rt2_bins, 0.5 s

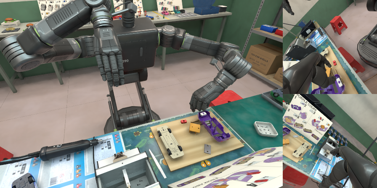R 449 -131 1052, 0 0 -100, 100 0 0, 96, tips 15 -12 123, 21 106 124, 4 106 125, -13 107 122, -28 104 102. L 496 196 834, 0 0 -100, 3 100 0, 18, tips 15 -23 125, 15 -70 125, 6 -42 72, -10 -41 64, -21 -39 59. Base. Camera 907 -180 1312, -76 22 -61, 29 96 -2

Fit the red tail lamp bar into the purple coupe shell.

0 128 128 128 128 128 128 0 128 128 128 128 128 128 128 128 128 128 128 128 128 128 128 125 86 121 129 129 111 205 128 128 128 128 128 128 128 127 129 128 129 129 128 128 128 128 128 128
